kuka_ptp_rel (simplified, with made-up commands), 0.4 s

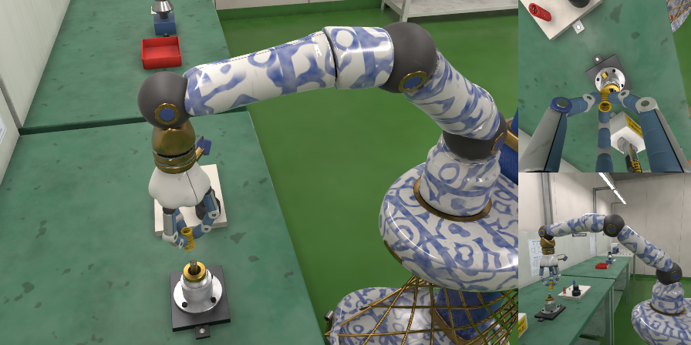R joints -14 44 -31 61 21 80 -120, 634 -21 1002, 0 0 -100, -30 96 0, 14, tips 0 -15 146, 13 7 145, -14 7 146. Torso joints 497. Camera 728 509 1559, -30 -71 -63, -92 40 -1

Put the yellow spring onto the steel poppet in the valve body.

PTP_REL {A1 -1.80, A2 0.07, A3 0.01, A4 -0.46, A5 0.00, A6 0.35, A7 1.97}
GRIP(0.0)
SET_middle({middle_x 1.8, middle_y 0.6, middle_z -1.0})
